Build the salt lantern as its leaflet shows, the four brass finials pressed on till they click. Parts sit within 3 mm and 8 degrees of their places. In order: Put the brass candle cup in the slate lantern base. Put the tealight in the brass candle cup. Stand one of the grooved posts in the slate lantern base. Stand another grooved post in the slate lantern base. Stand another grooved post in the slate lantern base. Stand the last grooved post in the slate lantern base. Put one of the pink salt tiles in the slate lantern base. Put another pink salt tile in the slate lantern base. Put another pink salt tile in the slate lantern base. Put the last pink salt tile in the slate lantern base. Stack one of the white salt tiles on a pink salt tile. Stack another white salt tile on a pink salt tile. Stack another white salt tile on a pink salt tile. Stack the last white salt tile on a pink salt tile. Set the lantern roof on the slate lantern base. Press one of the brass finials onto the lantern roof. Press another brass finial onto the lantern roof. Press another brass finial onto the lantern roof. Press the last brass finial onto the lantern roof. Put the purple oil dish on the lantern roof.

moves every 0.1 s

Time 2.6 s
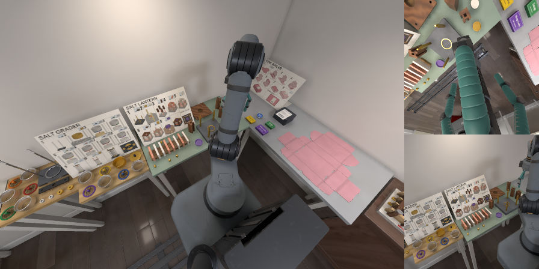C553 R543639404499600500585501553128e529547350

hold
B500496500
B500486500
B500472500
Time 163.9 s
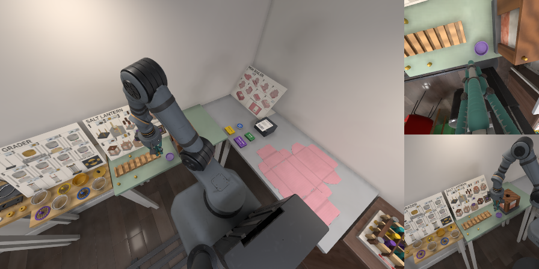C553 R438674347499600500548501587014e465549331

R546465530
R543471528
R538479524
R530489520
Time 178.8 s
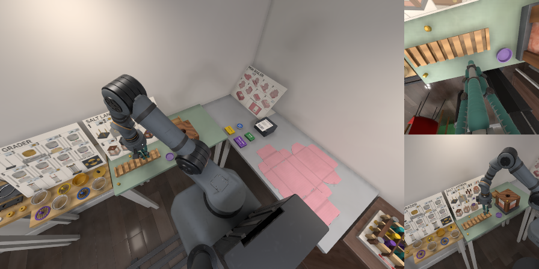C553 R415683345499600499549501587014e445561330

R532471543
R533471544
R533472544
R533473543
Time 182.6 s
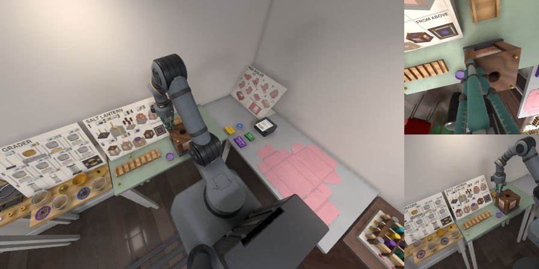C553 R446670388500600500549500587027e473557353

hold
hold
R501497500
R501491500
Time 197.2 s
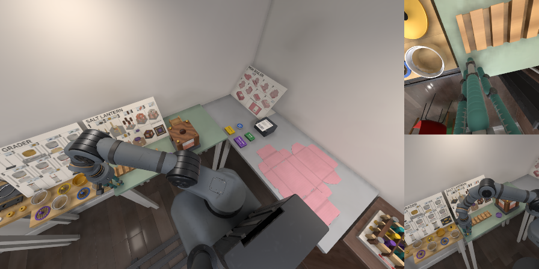C553 R374707308500600500549500587030e415590304

hold
R500500500
R500500500500500500478
hold
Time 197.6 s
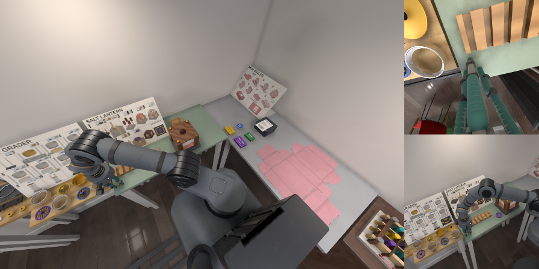C553 R374707308500600500549500587029e415590304

hold
hold
hold
hold
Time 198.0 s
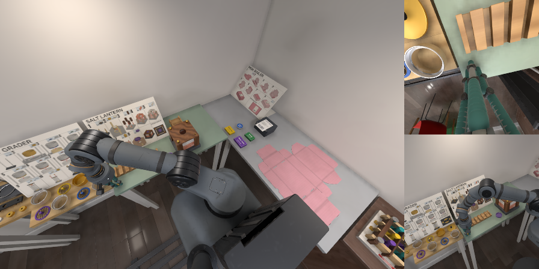C553 R374707308500600500549500587015e415590304

hold
hold
hold
hold
R500494500
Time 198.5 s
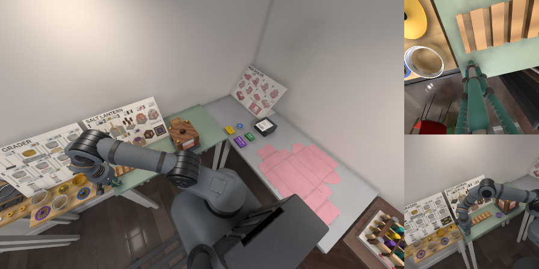C553 R374707308500600500549500587014e415590304

R501488501
R508481505
R517477510
R529475518
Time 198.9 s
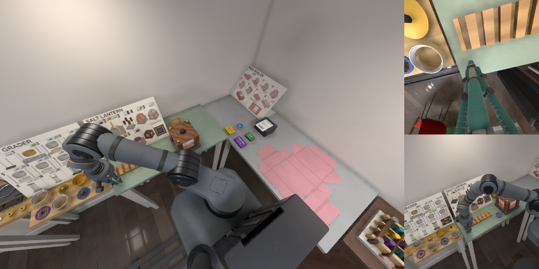C553 R377699310499600500549500587014e419583306

R540474524499500499500
R547473527
R550473529
R551475530
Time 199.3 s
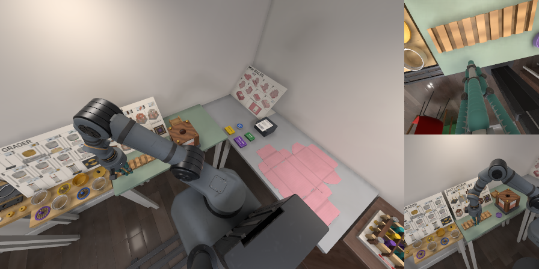C553 R396688322498600500549501587014e432567314

R551476530
R551477530
R552477531
R552477531
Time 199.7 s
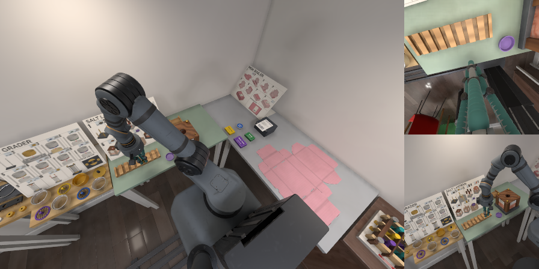C553 R417678335499600500549501587014e450555323

R552478531
R552479532
R552480532
R553481532500500499500
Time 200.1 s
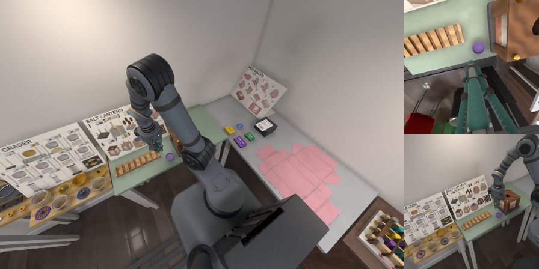C553 R439668349499600500549501587014e470547330

R554482532
R554482532
R553484532
R553487532
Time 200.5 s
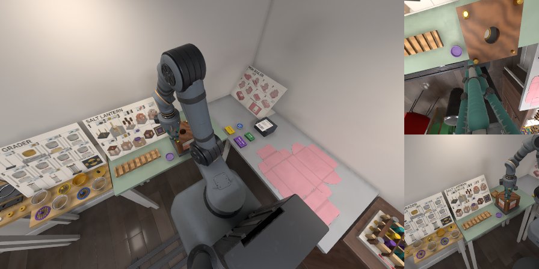C553 R461661362498600499549501587014e489543333

R552490532
R547494529
R540499524
R530506518
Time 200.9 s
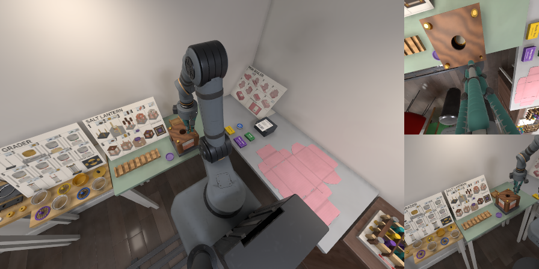C553 R481658375498600499549502587014e502543338

R520512512
R510513506
R503510502
hold
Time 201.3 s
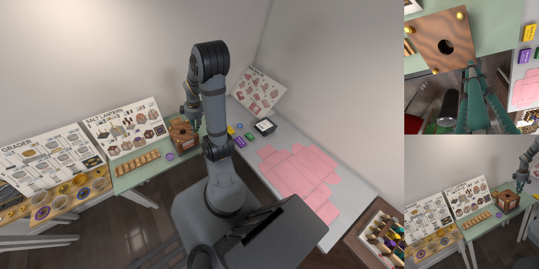C553 R487663378499600499549501587014e504544343

R499501500
hold
hold
hold
R500504500
